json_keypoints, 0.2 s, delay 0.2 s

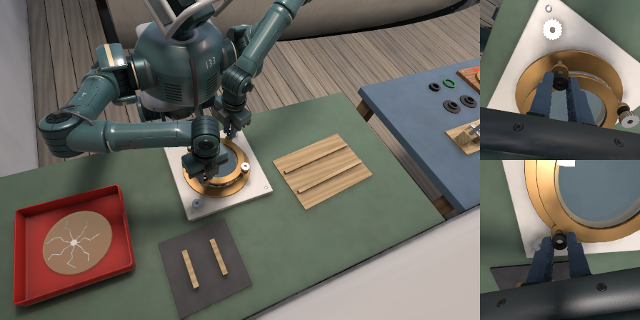R 429 -62 953, -1 1 -100, -15 99 1, 18. L 299 65 951, 1 0 -100, 94 35 1, 19. Base. Camera 787 -193 1652, -45 30 -84, 39 91 11
{"right": {"points": [430.3, -62.6, 1073.3, 431.7, -80.8, 953.2, 426.0, -43.0, 953.5]}, "left": {"points": [298.4, 66.0, 1071.4, 317.6, 72.2, 951.5, 281.4, 58.8, 951.2]}, "base": [0.0, 0.0, 0.000]}

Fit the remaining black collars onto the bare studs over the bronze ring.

{"right": {"points": [430.2, -62.6, 1057.4, 431.0, -76.7, 937.3, 426.6, -46.7, 937.5]}, "left": {"points": [298.3, 65.9, 1055.6, 313.1, 70.2, 935.7, 286.1, 60.2, 935.5]}, "base": [0.0, -0.1, 0.000]}
